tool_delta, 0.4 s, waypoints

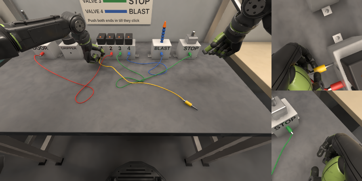R 298 261 424, -44 88 14, 83 34 45, 12, tips 17 27 107, 18 67 108, 7 43 74, -10 40 66, -22 39 59. L -181 353 544, 66 67 34, 71 -71 1, 2, tips 18 -35 105, 18 -59 107, 7 -45 62, -10 -43 55, -22 -42 51. Base. Head 0 49. Camera 392, 0 76 65, 100 0 0

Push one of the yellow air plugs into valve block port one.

R500500500500500500501t500500500i500500499m500500499r500500499l500500500 L515501506500500500498t501490495i502510494m500501500r500500500l501500500 E500500
